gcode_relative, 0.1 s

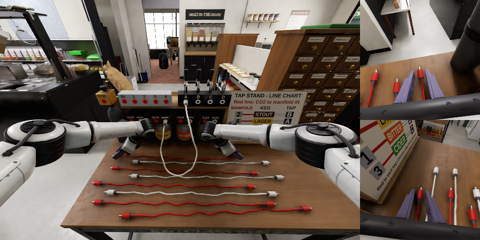R 567 -306 27, 9 -70 -71, -99 -13 0, 30. L 571 327 27, 3 70 -71, 100 -4 0, 30. Base. Head 0 35. Camera 158 0 533, 82 0 -57, 0 -100 0

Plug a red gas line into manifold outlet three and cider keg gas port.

T1 G91 G1 X-0.2 Y-0.1 Z-3.5
T2 G91 G1 X0.2 Y0.1 Z-2.9 A0.1 B0.0 C-0.2 S30.5
